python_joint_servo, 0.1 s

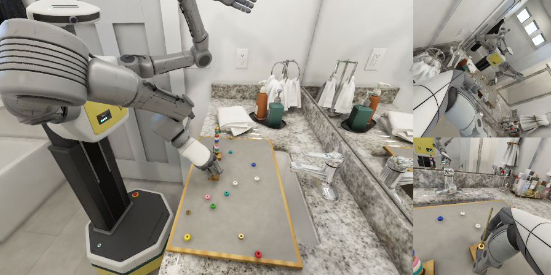R joints 109 52 -112 119 -129 64 -31, 601 -122 48, 26 32 -91, 82 -58 3, 9, tips 17 33 122, 18 69 124, 7 47 79, -11 44 70. L joints 74 57 -2 119 68 -99 136, 609 229 551, 50 -85 -19, -77 -53 35, 104, tips 9 10 133, 25 -112 135, 7 -113 135, -11 -113 131. Torso joints 677. Base. Camera 717 -609 512, -23 80 -55, 97 26 -2
right.servo_j([1.911, 0.903, -1.952, 2.081, -2.247, 1.124, -0.544])
right.gripper.move(0.009)
right.move_thumb(0.017, 0.033, 0.122)
right.move_index(0.018, 0.069, 0.124)
right.move_middle(0.007, 0.047, 0.079)
right.move_ring(-0.011, 0.044, 0.070)
left.servo_j([1.291, 0.993, -0.039, 2.071, 1.184, -1.729, 2.380])
left.gripper.move(0.104)
left.move_thumb(0.009, 0.010, 0.133)
left.move_index(0.025, -0.112, 0.135)
left.move_middle(0.007, -0.113, 0.135)
left.move_ring(-0.011, -0.113, 0.131)
torso.move(0.677)
base.move(0.000, 0.000, 0.000)

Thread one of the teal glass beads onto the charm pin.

right.servo_j([1.913, 0.949, -1.963, 2.106, -2.277, 1.079, -0.577])
right.move_thumb(0.017, 0.032, 0.122)
right.move_middle(0.007, 0.047, 0.081)
right.move_ring(-0.011, 0.044, 0.071)
left.servo_j([1.292, 0.993, -0.039, 2.072, 1.184, -1.730, 2.381])
